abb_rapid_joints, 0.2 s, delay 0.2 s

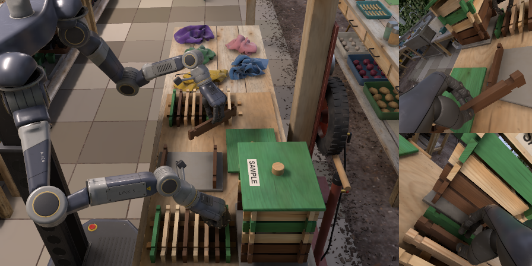R joints 63 55 -92 80 37 -44 29, 582 -305 83, 8 0 -100, 100 1 8, 15, tips 15 31 124, 23 61 125, 6 62 126, -10 40 66, -22 39 60. L joints 21 36 -29 81 39 -79 -33, 570 129 150, 2 -2 -100, -70 71 -3, 8, tips 15 -35 124, 23 -57 125, 6 -58 125, -10 -42 56, -22 -42 51. Torso joints 721. Base. Camera 597 -1029 1025, -5 77 -63, 100 4 -3
T_ROB_R: MoveAbsJ [63.2,55.2,-92.5,80.1,37.0,-43.7,28.5], vmax, fine, tool0;
T_ROB_R: g_MoveTo 15.4;
T_ROB_R: Set_thumb [15.1,31.4,124.1];
T_ROB_R: Set_index [23.4,61.5,125.4];
T_ROB_R: Set_middle [6.0,62.1,125.6];
T_ROB_R: Set_ring [-10.1,40.2,66.1];
T_ROB_R: Set_little [-21.5,39.0,59.7];
T_ROB_L: MoveAbsJ [21.2,35.6,-29.2,80.5,39.2,-79.2,-33.5], vmax, fine, tool0;
T_ROB_L: g_MoveTo 8.0;
T_ROB_L: Set_thumb [14.7,-34.8,124.4];
T_ROB_L: Set_index [23.5,-57.4,125.4];
T_ROB_L: Set_middle [6.3,-58.2,125.2];
T_ROB_L: Set_ring [-10.2,-41.8,56.3];
T_ROB_L: Set_little [-22.0,-42.0,50.8];
Set_torso [720.8];
Set_base [0.0,0.0,0.0];

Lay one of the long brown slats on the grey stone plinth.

T_ROB_R: Set_thumb [15.0,31.0,124.6];
T_ROB_R: Set_index [23.4,60.7,125.3];
T_ROB_R: Set_middle [6.0,62.2,125.6];
T_ROB_R: Set_ring [-10.1,40.3,65.8];
T_ROB_R: Set_little [-21.3,39.0,59.6];
T_ROB_L: MoveAbsJ [14.4,36.5,-32.4,79.5,45.1,-81.1,-40.1], vmax, fine, tool0;
T_ROB_L: g_MoveTo 0.0;
T_ROB_L: Set_thumb [15.7,-44.0,121.3];
T_ROB_L: Set_index [22.4,-51.7,123.7];
T_ROB_L: Set_middle [5.9,-54.5,124.2];
T_ROB_L: Set_ring [-10.5,-42.1,56.1];
T_ROB_L: Set_little [-21.7,-42.1,50.5];
Set_base [0.2,0.1,0.0];
